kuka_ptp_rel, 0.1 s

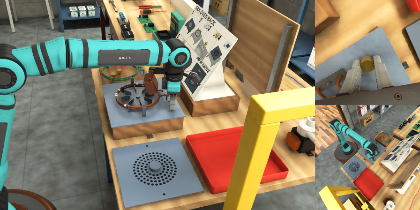R joints 23 15 83 0 82 -156, 750 -288 947, 0 0 -100, -73 -68 0, 23. Camera 26 -944 1649, 57 58 -59, 73 -68 3

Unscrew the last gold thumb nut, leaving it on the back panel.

GRIP(37.3)
